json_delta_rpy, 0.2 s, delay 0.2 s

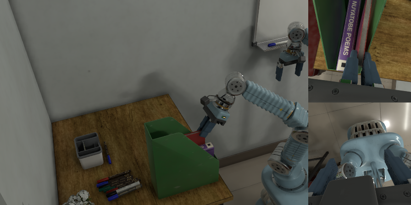R 307 59 176, 0 0 -100, 0 -100 0, 94. L 60 610 208, 0 55 -83, 100 -1 0, 13. Camera -790 996 1037, 78 -20 -59, -30 -95 -8

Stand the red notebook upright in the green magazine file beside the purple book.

{"right": {"position": {"x": 0.0, "y": 0.4, "z": -0.1}}, "left": {"position": {"x": 0.2, "y": 0.7, "z": 3.3}, "rotation": {"roll": -0.4, "pitch": 0.0, "yaw": 0.0}, "grip": 0.34}}
